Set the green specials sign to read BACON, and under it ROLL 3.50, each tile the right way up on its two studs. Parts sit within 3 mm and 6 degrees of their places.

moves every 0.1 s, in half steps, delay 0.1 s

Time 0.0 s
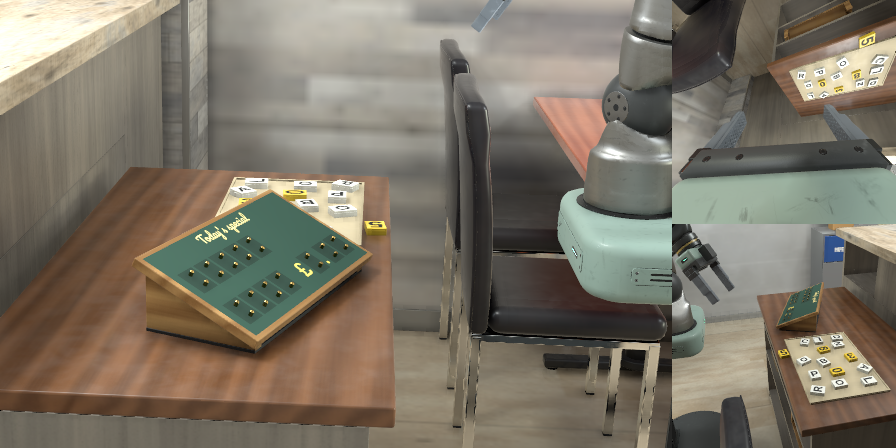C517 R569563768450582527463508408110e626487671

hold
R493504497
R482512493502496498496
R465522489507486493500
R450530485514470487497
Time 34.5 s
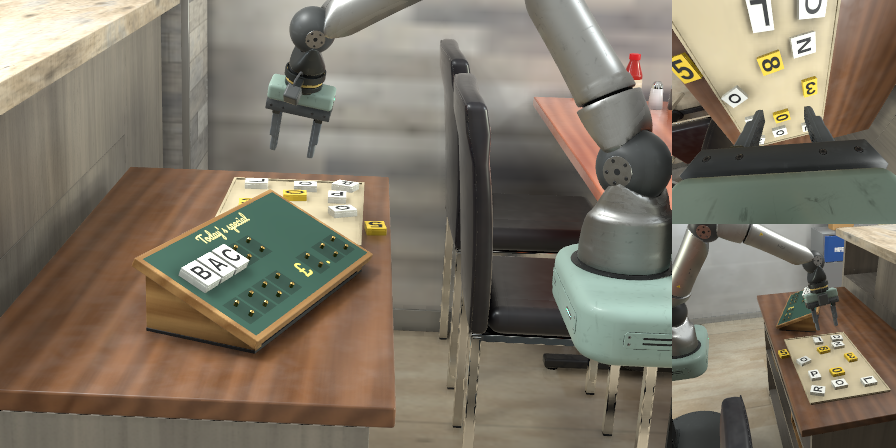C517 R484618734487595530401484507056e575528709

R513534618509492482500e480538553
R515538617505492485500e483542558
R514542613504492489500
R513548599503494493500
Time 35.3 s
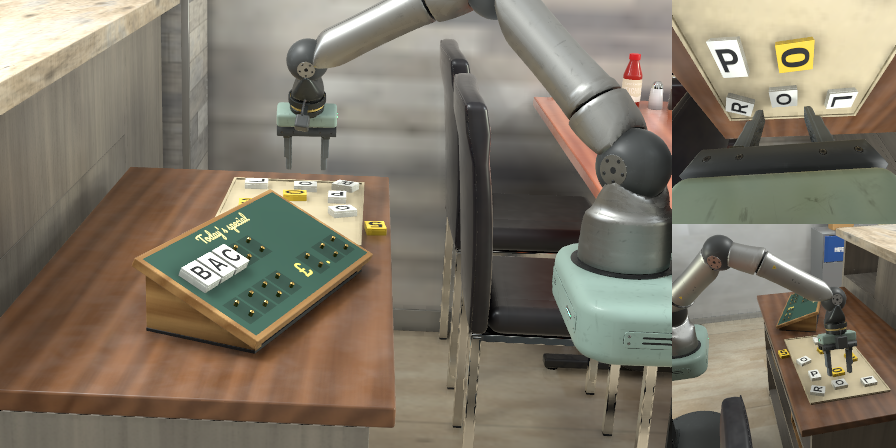C517 R489637775500594535400500498056e568545729

R500506502
hold
hold
R498506500
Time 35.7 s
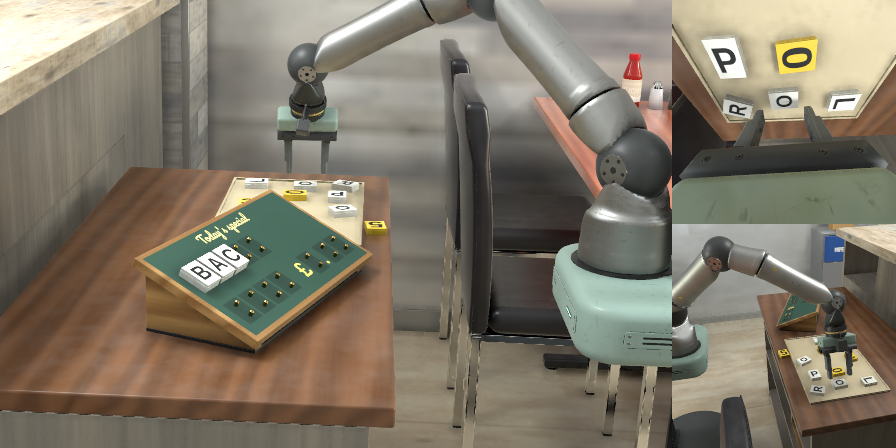C517 R489638776499594535400500497056e567546730

R498514500
R498526500
R500534498
R500530500
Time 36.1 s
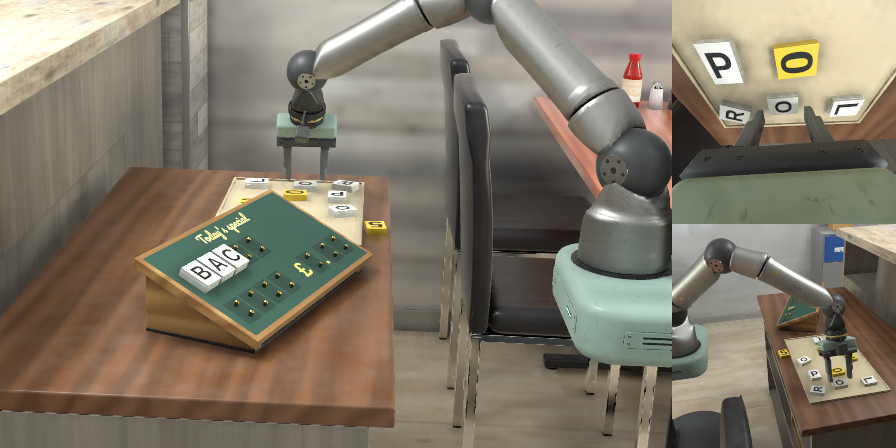C517 R488642776499594535400500497056e566547730

R500518500
R502510500
hold
R500500500
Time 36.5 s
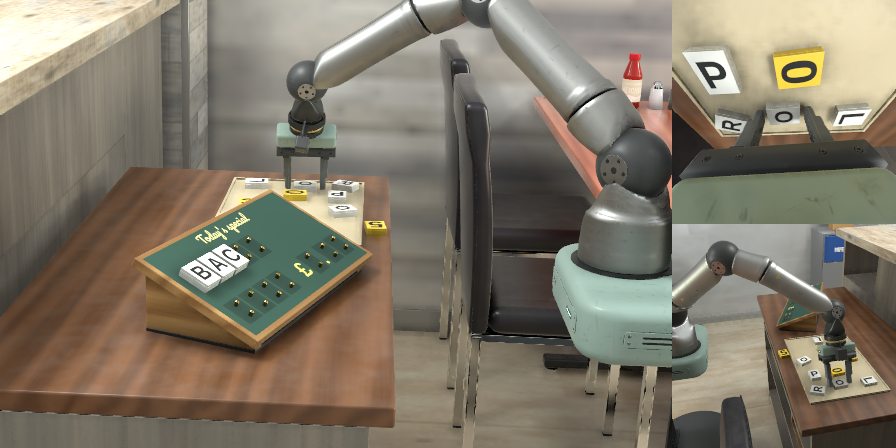C517 R488646776499594535400500497056e565549731

R500498500500500500479
R500500500
R500500500
hold
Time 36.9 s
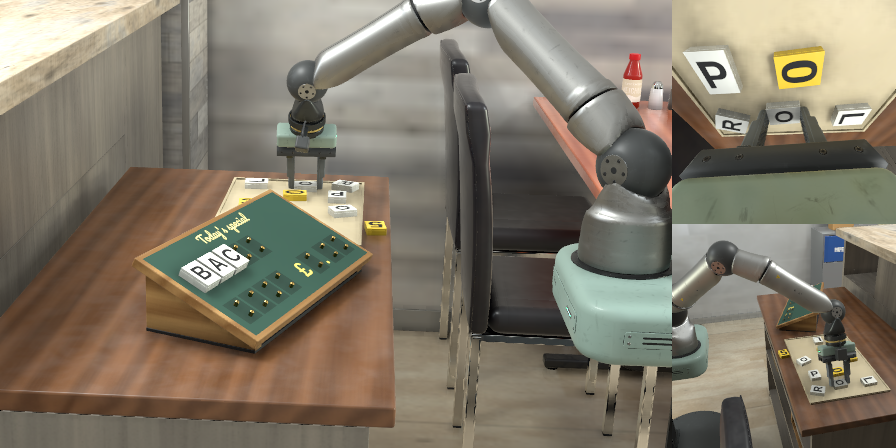C517 R488646776499594535400500497044e565549731

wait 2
R500488500
R499470496
R497450476500502500500
R495438452500502502500
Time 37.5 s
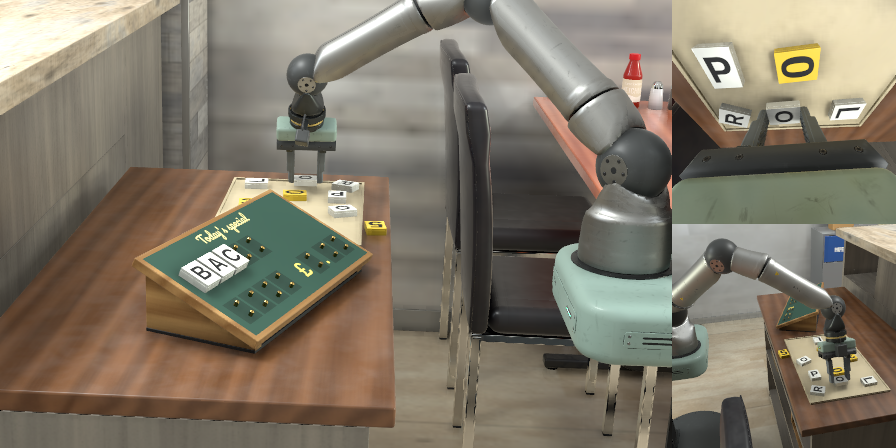C517 R488641775499594535400500498044e566547730

R493436422501504504500e519456462
R491444404500506508500
R489452392498508511500
R490456388495508515500
